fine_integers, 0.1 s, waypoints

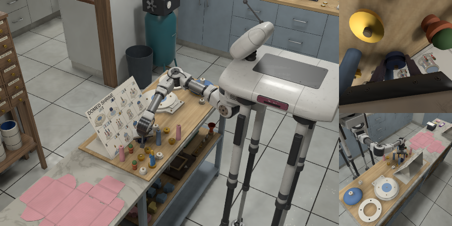R 660 217 39, 35 -36 -87, 70 71 -1, 51. Base. Camera -309 1522 1477, 41 -68 -61, -86 -52 0
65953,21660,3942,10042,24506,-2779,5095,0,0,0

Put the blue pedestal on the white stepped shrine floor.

66269,20750,13634,9991,24539,-2757,4096,3,1,0
